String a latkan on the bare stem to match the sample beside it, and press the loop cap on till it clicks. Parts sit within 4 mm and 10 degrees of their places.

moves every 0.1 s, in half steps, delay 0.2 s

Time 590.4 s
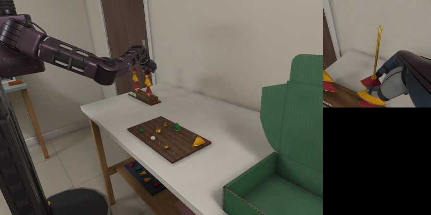C522 R475570560470583547581496559007t513525605i513553606m506538553r492535547l482535543e443543463

Rt500495500i500506500m500500502r500500501l500500501
Rm500500503r500500505l500499502
Rt500499500i500502500m500500505r500499504l500498505
Rm500500505l500499503
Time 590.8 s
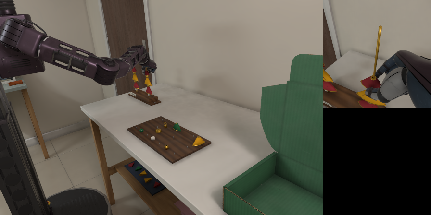C522 R475570560470583547581496559014t513521605i513558606m506538554r492534548l482535543e443543463

Rt499501500r500501503
Rr500501503l501500501
R501496494m500500502
R511490480r500500502l500500501
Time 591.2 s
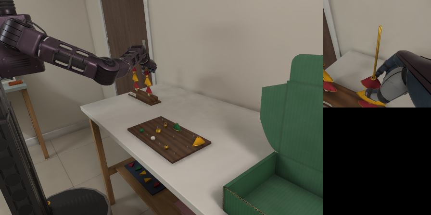C522 R475570560470583547581496559015t513520605i513559606m506537559r492534552l482533546e443543463

R525482459l500500501
R537478437m500500501l500500501
R536486416500504500500l500500501
R527502402500508500500m500500501l500500501
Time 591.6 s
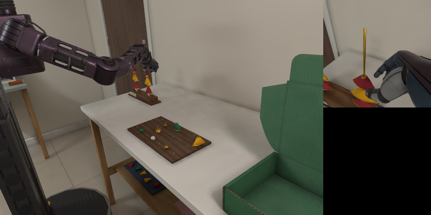C522 R480568552470583547581496558015t512521605i513559606m506537561r492534555l482533548e445542457

R518516391500512500500l500500501
R510524389500514502500m500499501l500500501
R508528388500514502500e476496401
R509530387500514502500e473488402
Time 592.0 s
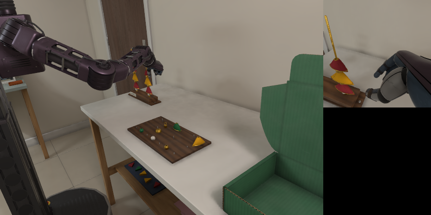C522 R484569534473583549585496553015t512521605i513559606m506537562r492534555l482533549e443542444

R509530387500512500500
R508530388500512502500
R510528389500514502500
R510528389500514502500
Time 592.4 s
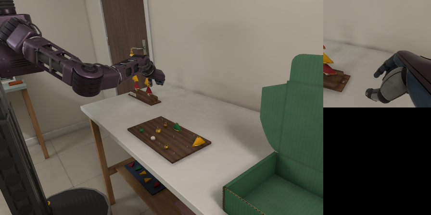C522 R486575511477582552589497545014t512521605i513559606m506536562r492534555l482533549e438541425

R509530387500514500500
R508530388500512500500
R510530389500514502500
R510528389500514502500
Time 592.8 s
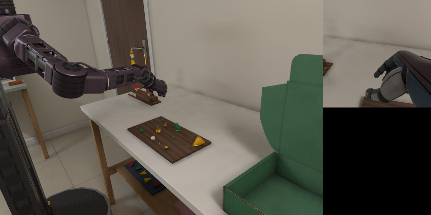C522 R488581488482582554593497536014t512521605i513559606m506536562r492534555l482533550e431536409

R510528389500514502500
R510528387500514500500
R510530389500514500500
R508530388500514502500
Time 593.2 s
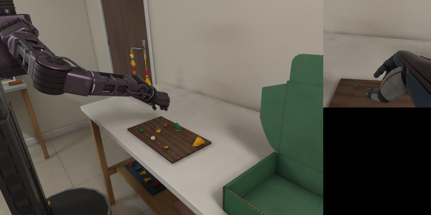C522 R491587465486582556596499527014t512521605i513559606m506536562r492534555l482533550e424529399

R508530388500514502500
R510530389498514501500
R509530393498512501500
R508526397500512500500
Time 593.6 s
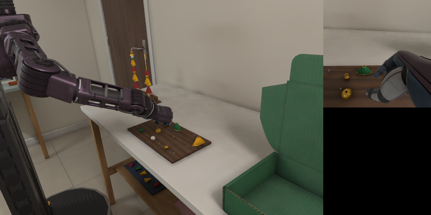C522 R493593442491582557599499517014t512521605i513559606m506536562r492534555l482533550e418529394

R506524413500510500500
R504518437500508500500
R503510466
hold
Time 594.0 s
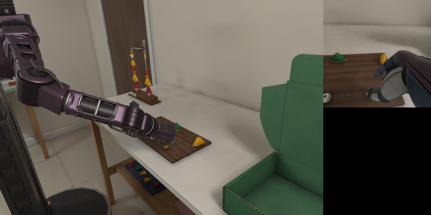C522 R495599422495582557600500510014t512521605i513559606m506536562r492534555l482533550e414534394

R500500498498502500500
R500498502
hold
R499500504
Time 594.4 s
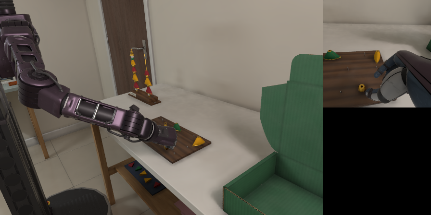C522 R495600419496582557600500508014t512521605i513559606m506536562r492534555l482533550e414536395

R497508512e505502503
R497516520
R497526528
R496534530
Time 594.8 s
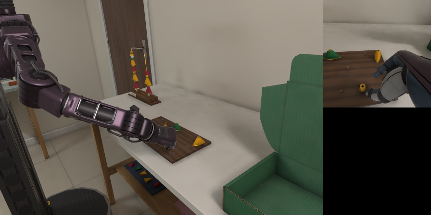C522 R495601420496582557600500508014t512521605i513559606m506536562r492534555l482533550e415536395

R498534524
R498528514
R499516506
hold
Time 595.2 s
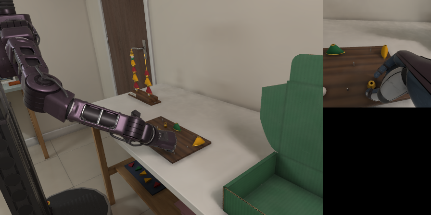C522 R495607425496582557600500508014t512521605i513559606m506536562r492534555l482533550e415540398

hold
hold
R499500504t499505500i500493500
R499498506
Rt500506500i501492500
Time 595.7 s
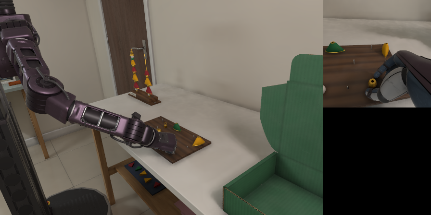C522 R495608425496582557600500507013t513521605i513558606m506536562r492534555l482533550e415542400

Rt500507499i501492499
R500500502t500506500i501493500
Rt500504499i500495499
Rt500509497i501491496m500500499r500500499
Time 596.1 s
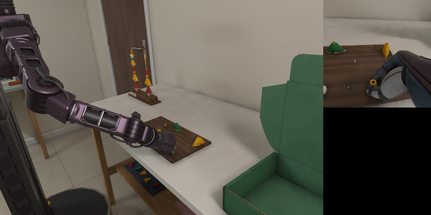C522 R495608426496582557600500508006t513525605i513551606m506536562r492534555l482533550e415542399

Rt501514495i502486494m500500497r500500497l501500498
Rt501511497i502489496
Rt500507498i501493498m500500497
Rm500500497r500500498l500500498
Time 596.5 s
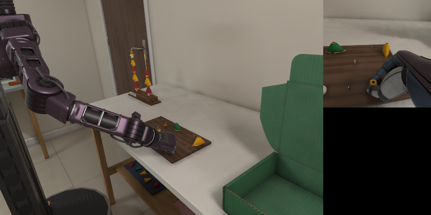C522 R495608426496582557600500508004t513526605i513550606m506536560r492534552l482533548e415542399

Rr500500498
Rm500500498r500500498l500500498
R500490502
R500472502
R498448510
R495430528500498500500
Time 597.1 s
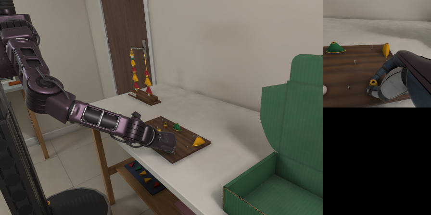C522 R495607426496582557600500507005t513526605i513550606m506537557r492534550l482533545e415540398

R490426553500494500500i501492497m500501499r499501499l500501499
R488436579500490502500t500509498i501491497m500501498
R487444598501488502500t501511497i502490496r500501498l500501499
R488446604502488500500t501512496i502489496m500500498l500501499
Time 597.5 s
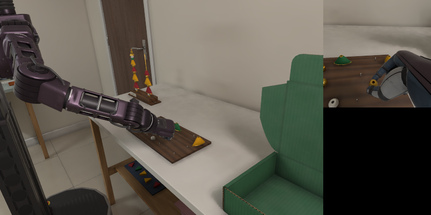C522 R494596431495582557600500509005t513526605i513550606m506537556r492534550l482533545e415530393

R488448604500488500500t501514496i502487496m500500498l500501499
R485448606500488500500t501515495i502486495r500501499
R485448606500488500500l500500499
R485450606502488500500
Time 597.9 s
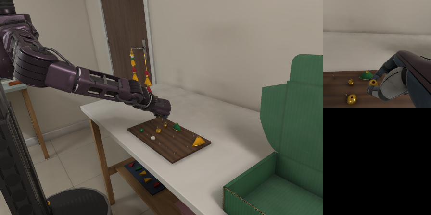C522 R492585451490582556599500517005t513526604i513550605m506538554r492535548l482535544e420521393

R486450604502488500500
R485450606500488500500
R487450606500488500500e535526542
R488450604500488500500e537528549
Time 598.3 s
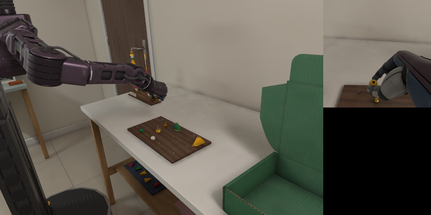C522 R489574474485582555596500526005t512526604i513550606m506538553r492536547l481535543e426525399

R486448604500488500500
R484448603500488500500
R486450604502488500500
R485450606502488499500t502512497i502488496
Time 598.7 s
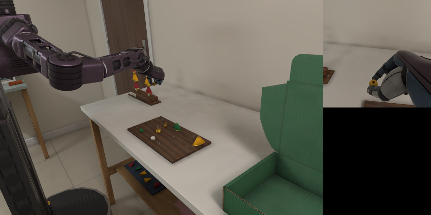C522 R487565492480582554594500533005t512526604i513550606m506538553r492536547l481535543e432530407

R486450604500488498500t501507498i501492497
R486450604500488500500t501506499i501493498l501500501
R484450603500488500500t501507498m500500501r500499501
R484450603500490500500
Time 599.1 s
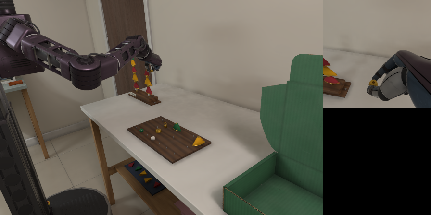C522 R484555513476582552591500541005t513526605i513550606m506538553r492536547l481535543e441534423

R484450603500490498500m500500502l500500501
R485452606500488498500
R484462603500488500500
R485474599500490500500i501492497r500500501e510476589
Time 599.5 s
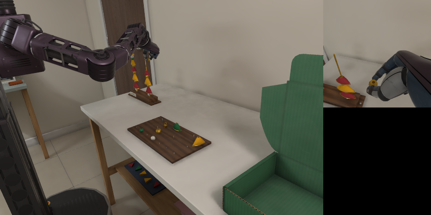C522 R481545534472582550588500548005t513526605i513550606m506538554r492535548l482535544e448533442

R487488583500492498500t501509498i502491497
R488496561500494498500t501511497i502489496m500500499r500501499l500500499
R493500535t501512497i502489496m500500498
R496500515t501508498i501493498
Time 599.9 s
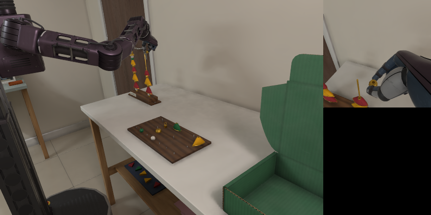C522 R479540554468582548583500555005t513526605i513550606m506538555r492535549l482535544e450528461

Rt500507498m499500500
Rr500499501l501500501
Rm500500501
R496498501m500500501
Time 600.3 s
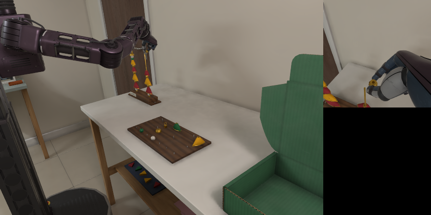C522 R478540558468582547583500556005t513526605i514550606m506538554r492536548l482535543e450528465

R488498505
R483500510
R480504513
R483506510
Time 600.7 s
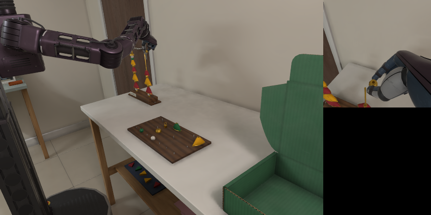C522 R478540559468582547583500556005t513526605i514550606m505538555r492535549l482535544e450528465

R488504505
hold
hold
hold
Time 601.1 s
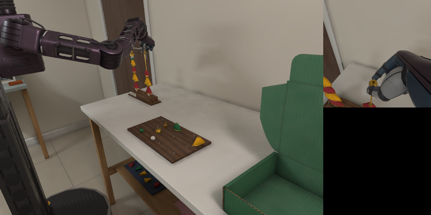C522 R475541560468582547583500556005t513526605i514550606m505538555r492535549l482535544e449529466

R497500503
R497504503
R497510503t502507499
R496520501
R496530501
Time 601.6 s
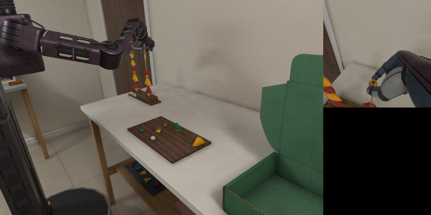C522 R475542561468582547583500556005t513526605i514550606m505538555r492535549l482535544e449529466

R498548500
R498566500
R498574501
R496572501
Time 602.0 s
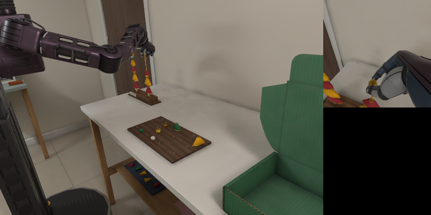C522 R475549561468582547583500556006t514526605i514550606m505538555r492535549l482535544e448532466

R496556501
R496538501
R498518500
hold
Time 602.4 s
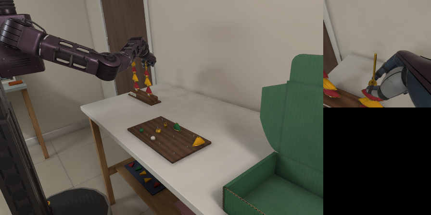C522 R475562561468582547583500556006t514526605i514550606m505538555r492535549l482535544e445539465

R498500501
hold
Rt500507498
Rt500504499i500496499
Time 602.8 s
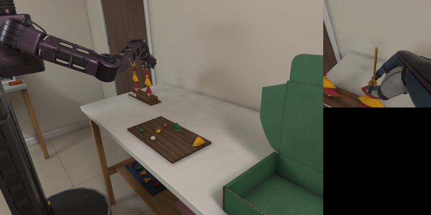C522 R475564561468582547583500556006t514526605i514550606m505538555r492535549l482535544e444540465

Rt499500500i500499500
Rt500498500i500502500
Rt500496500i500504500
Rt500492499i500510499m500500502r500500502l500500501
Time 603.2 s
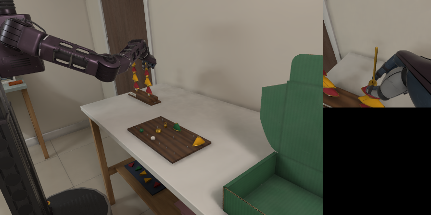C522 R475564561468582547583500556007t514524605i513551606m505538555r492535549l482535544e444540465

Rt499494499i499508499l500500502
Rt499498500m500498504l500499504
Ri499501500m500500504r500500502
Rm500500505l500499502
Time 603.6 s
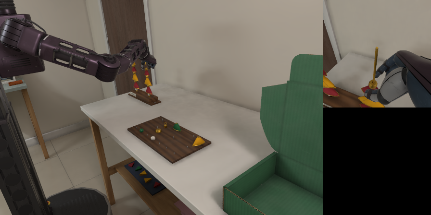C522 R475564561468582547583500556018t513518604i513559605m505537557r492535551l482535546e444540465

Rt500501500m500500502l500499502
R501492494m500500502r500500502
R509482482
R520472462500502500500
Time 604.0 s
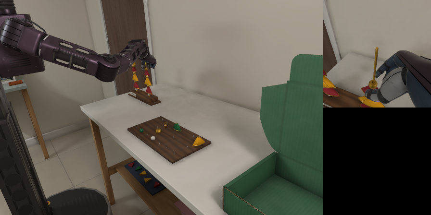C522 R475564561468582547583500556016t513519605i512560605m505537561r492535552l482533549e444540465

R532468440500506500500r500500501e515480450
R535480420500516500500
R532504409500528500500r500499501
R527522402500536500500
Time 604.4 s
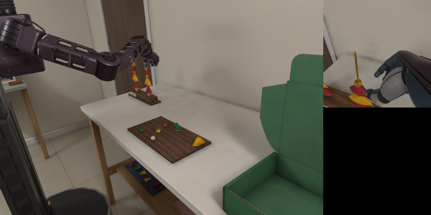C522 R480559551469582548585500553016t513519605i512560605m505537562r492535554l482533550e446538459

R523528403500538500500
R522532405500540500500
R525532403500540500500
R525532403500540500500
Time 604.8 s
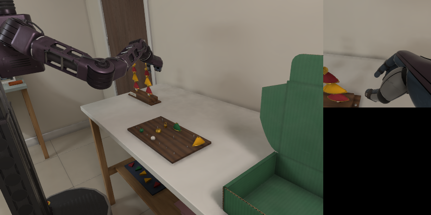C522 R487563532482582555595500531016t513519605i512560605m505537562r492534555l482533550e444540442

R525532403498540500500
R524532405498540500500e472502441
R524532405500540500500e473498444
R525532403500540500500
